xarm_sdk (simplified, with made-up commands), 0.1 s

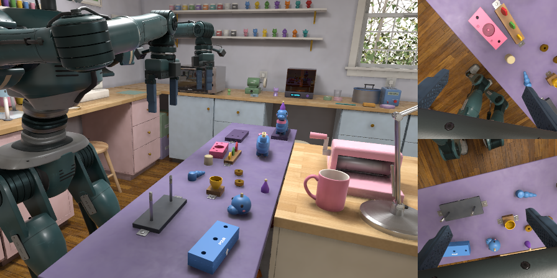R 349 46 1066, 0 0 -100, 0 100 0, 110. L 329 415 1077, 6 -8 -99, 62 -78 10, 110. Base. Camera 732 -670 1212, -31 90 -29, 94 34 3
right.set_servo_cartesian([349.3, 45.7, 1066.4, 180.0, 0.0, -180.0])
right.set_gripper_position(850)
left.set_servo_cartesian([328.6, 414.5, 1076.5, 174.2, 0.2, 38.6])
left.set_gripper_position(850)
base.move(0.0, 0.0, 0.0)

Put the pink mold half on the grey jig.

right.set_servo_cartesian([349.5, 45.6, 1066.8, 180.0, 0.0, -180.0])
left.set_servo_cartesian([335.3, 428.6, 1052.6, 173.6, 2.2, 51.3])
base.move(-0.1, 0.0, 0.0)
